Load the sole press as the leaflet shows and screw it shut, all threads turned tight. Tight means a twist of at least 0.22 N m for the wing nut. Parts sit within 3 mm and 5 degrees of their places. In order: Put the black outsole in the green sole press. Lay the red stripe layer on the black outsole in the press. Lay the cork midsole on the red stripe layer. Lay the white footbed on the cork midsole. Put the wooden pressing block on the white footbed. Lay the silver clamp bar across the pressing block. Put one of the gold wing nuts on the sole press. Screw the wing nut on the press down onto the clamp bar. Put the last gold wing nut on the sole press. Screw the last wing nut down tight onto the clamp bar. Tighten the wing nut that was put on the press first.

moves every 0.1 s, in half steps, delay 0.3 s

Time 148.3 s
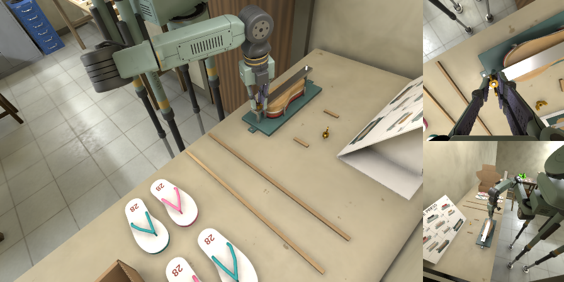C549 R516630400500600500599500515015e427570380

R502500502500612498500e500502500
R502500502500616498500e500508496
R502500502502614498500e500502500
R502500502502614498500e500504500
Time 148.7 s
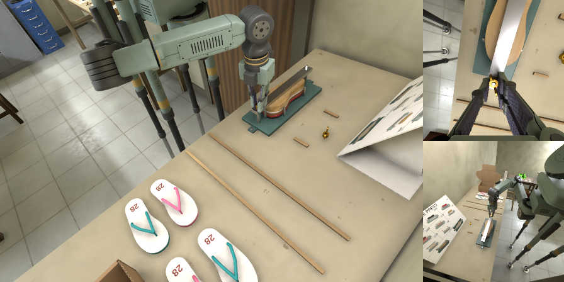C549 R516630401500600500577500436015e427569381

R502500502500614498500e502506498
R502500502500614500500e502500498
R502500502500612498500e502504498
R502500500502614498500e500500502
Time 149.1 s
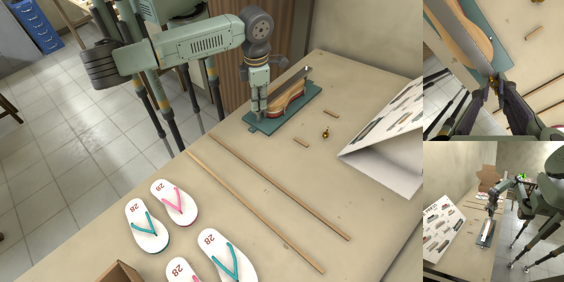C549 R516630401500600500501500400015e427570381

R502500500502614500500e500498500
R502500500500614500500e502508494
R502500500500616500500e500500498
R502500500500614500500e500496500
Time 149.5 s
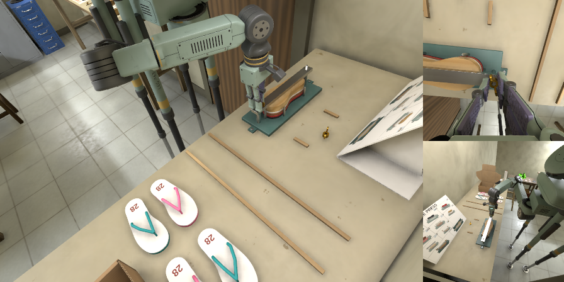C549 R516630401500600500424500435015e427570381

R502500500502614498500e500508498
R500500500502614498500e498498504
R500500500500616500500
R500500500500608500500e497450526
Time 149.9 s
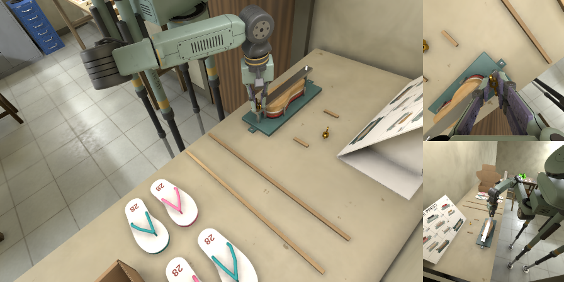C549 R516630401500600500401500515015e428569381

R500500500500568500500
R500500500500524500500
hold
hold
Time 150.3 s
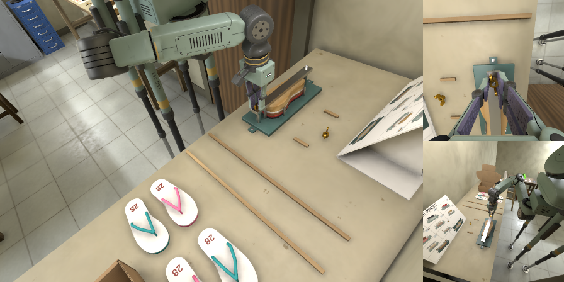C549 R516630400500600500444500583015e427563384

R500500500500452500533
R500500500500404500500
R500500500500388500500e507564468
R500500502500386500500
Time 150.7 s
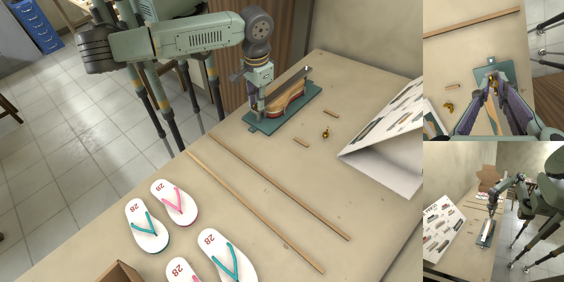C549 R516630400500600499454500589015e427562385

R502500502500386500500
R502500500498386500500e515560476
R500500500498386500500
R500502500498384502500e510522490
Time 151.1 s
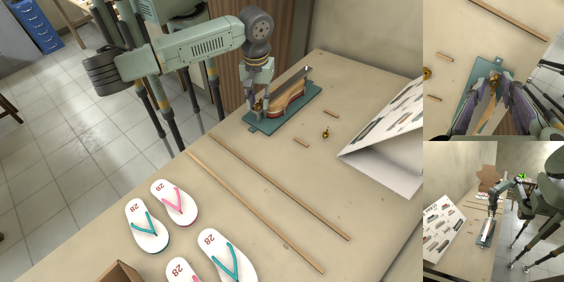C549 R516630401500600500405500531037e428574379

R500500500498384502500e502498498
R500500502500386500500e500494502
R500500502500384500500e496494502
R498500500498386500500e500504500
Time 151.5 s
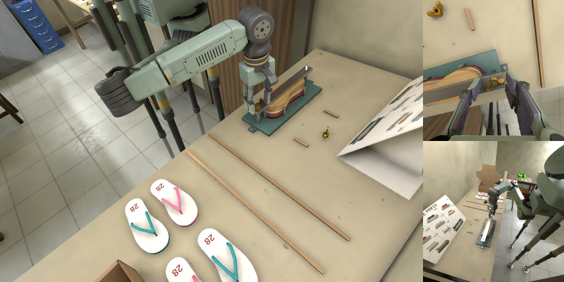C549 R516630401500600500415500447048e431584375

R498500500498388500500e498498502
R500500500500386500500e498502500
R500500500500384500500e500502500
R500500500500386500500e498496502
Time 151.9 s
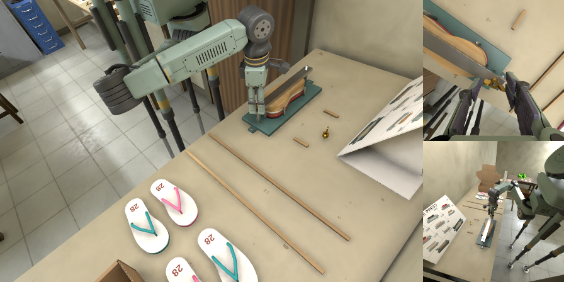C549 R516630401500600500485500401048e430584375

R498500500498386502500e500502498
R498500500498386500500e498496502
R500500498500386500500e500502500
R500500498500388500500e500498502
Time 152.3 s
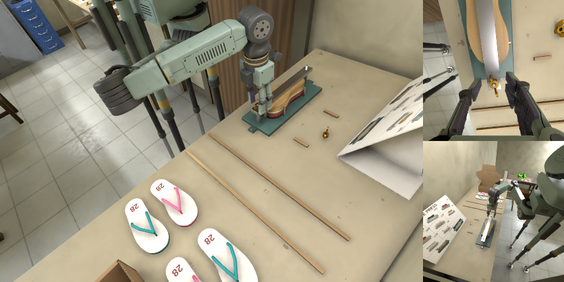C549 R516630401500600500565500424048e430583375

R500500500498388500500e500496502
R500500500498388500500e502500500
R500500500500384500500e502506498
R500500498500384502500e504508496
